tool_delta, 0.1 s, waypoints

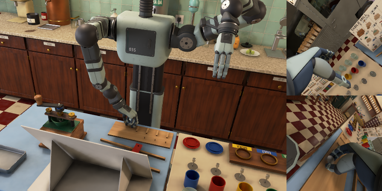R -24 754 997, 0 100 1, 97 0 -26, 18, tips 13 24 104, 20 56 105, 6 53 105, -8 36 47. L 262 331 762, 0 100 0, 25 0 97, 81, tips 13 10 103, 18 -89 104, 3 -89 105, -11 -90 102. Base. Camera 776, 3 51 86, 100 -6 0

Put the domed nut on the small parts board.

R501500500500500499501t500499500i500501500m500501500r500499501 L500501499500500500500 B499499500
